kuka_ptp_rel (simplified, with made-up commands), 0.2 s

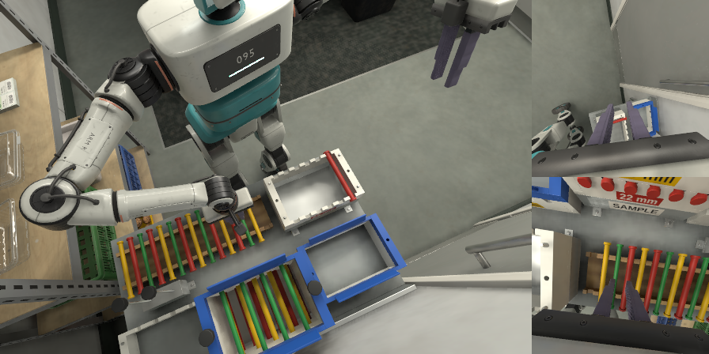R joints 100 53 -120 125 -97 68 -97, 357 -218 82, 0 1 -100, -20 -98 -1, 25. L joints 149 65 -117 104 -69 92 -66, 448 338 419, 34 -7 -94, 92 -20 34, 30. Torso joints 383. Base. Camera 589 -220 912, -33 18 -93, 56 82 -4

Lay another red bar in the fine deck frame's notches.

R: PTP_REL {A1 -1.64, A2 2.25, A3 -1.53, A4 -0.19, A5 -2.67, A6 -1.45, A7 -1.51}
L: PTP_REL {A1 -0.03, A2 0.02, A3 -0.02, A4 -0.04, A5 -0.02, A6 -0.02, A7 -0.05}
